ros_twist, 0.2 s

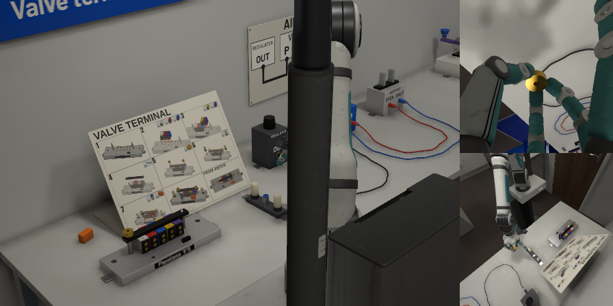R 458 -416 144, 20 -22 -95, 24 -93 27, 20, tips 0 -17 146, 90 -30 145, 11 14 147, -11 14 147, -89 -29 145. Base. Camera -527 703 935, 68 -57 -45, -66 -75 -3

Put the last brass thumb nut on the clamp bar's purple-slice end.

twist: {linear: {x: 0.099, y: 0.199, z: 0.028}, angular: {x: -0.46, y: 0.17, z: 1.73}}
gripper: {position: 0.005}
thumb: {thumb_x: 0.000, thumb_y: 0.000, thumb_z: 0.000}
index: {index_x: 0.000, index_y: 0.000, index_z: 0.000}
middle: {middle_x: 0.000, middle_y: 0.000, middle_z: 0.000}
ring: {ring_x: 0.000, ring_y: 0.000, ring_z: 0.000}
little: {little_x: 0.000, little_y: 0.000, little_z: 0.000}
cmd_vel: {linear: {x: 0.000, y: 0.000}, angular: {z: 0.00}}
